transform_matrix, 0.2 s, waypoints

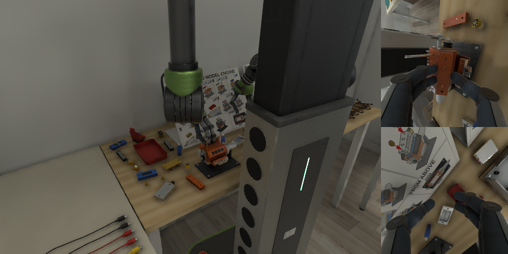R 350 -192 890, -1 -5 -100, -64 -76 4, 34, tips 0 -26 146, 12 25 147, -12 25 147. L 203 81 881, -73 -6 -68, 67 8 -74, 22, tips 0 19 144, 12 -20 146, -12 -20 146. Base. Camera -519 488 1421, 79 -36 -50, -43 -90 -3
right matrix: 0.764 -0.645 -0.006 0.350 -0.644 -0.763 -0.051 -0.192 0.028 0.043 -0.999 0.890; gripper: 0.034; thumb: 0.000 -0.026 0.146; index: 0.012 0.025 0.147; middle: -0.012 0.025 0.147
left matrix: -0.100 0.671 -0.735 0.203 0.995 0.085 -0.057 0.081 0.024 -0.737 -0.676 0.881; gripper: 0.022; thumb: 0.000 0.019 0.144; index: 0.012 -0.020 0.146; middle: -0.012 -0.020 0.146
base: 0.000 0.000 0.000

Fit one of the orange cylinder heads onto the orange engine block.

right matrix: 0.765 -0.644 -0.006 0.350 -0.643 -0.764 -0.051 -0.192 0.028 0.043 -0.999 0.890; thumb: 0.000 -0.026 0.145; index: 0.012 0.025 0.146
left matrix: -0.100 0.671 -0.734 0.203 0.995 0.085 -0.057 0.081 0.024 -0.736 -0.676 0.881; gripper: 0.025; thumb: 0.000 0.021 0.144; index: 0.012 -0.021 0.146; middle: -0.012 -0.022 0.146
